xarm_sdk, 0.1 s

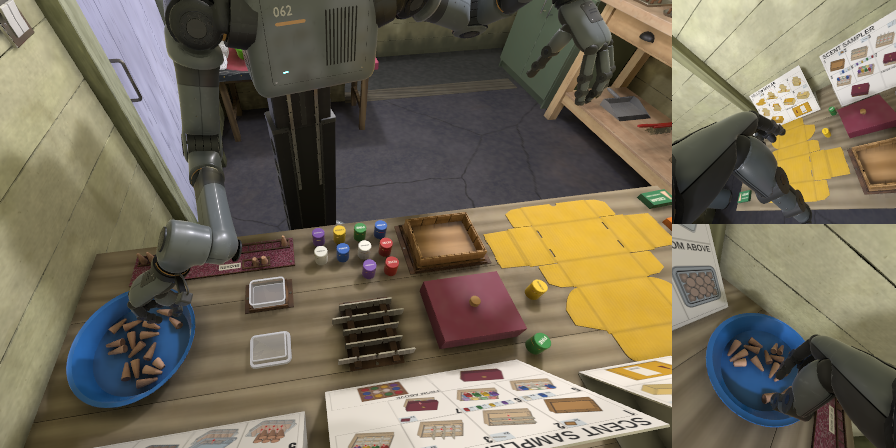R 415 -454 907, 6 -1 -100, -16 -99 0, 9, tips 17 28 123, 25 65 125, 6 43 74, -13 40 67. L 371 420 1226, 1 0 -100, -98 -17 -1, 96, tips 17 13 122, 29 -106 123, 6 -107 125, -18 -107 121. Base. Camera 796 -207 1551, -59 21 -78, 35 94 -1
right.set_servo_cartesian([414.6, -454.0, 907.2, -179.9, -3.2, -9.0])
right.set_gripper_position(83)
right.move_thumb(16.9, 28.0, 123.3)
right.move_index(25.1, 64.6, 125.3)
right.move_middle(5.6, 43.3, 74.2)
right.move_ring(-13.1, 40.3, 66.7)
left.set_servo_cartesian([371.1, 420.3, 1226.2, -179.5, 0.0, -80.0])
left.set_gripper_position(850)
left.move_thumb(16.9, 12.6, 122.0)
left.move_index(29.1, -106.0, 123.5)
left.move_middle(5.6, -106.9, 124.6)
left.move_ring(-18.0, -107.0, 121.0)
base.move(0.0, 0.0, 0.0)

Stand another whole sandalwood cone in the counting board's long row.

right.set_servo_cartesian([432.2, -484.8, 899.4, -177.2, -12.7, -24.9])
right.set_gripper_position(85)
right.move_thumb(17.2, 27.8, 123.6)
right.move_index(25.2, 64.9, 125.3)
right.move_middle(5.6, 43.4, 73.7)
right.move_ring(-13.2, 40.3, 66.8)
left.set_servo_cartesian([371.1, 420.3, 1226.0, -179.5, 0.0, -80.0])
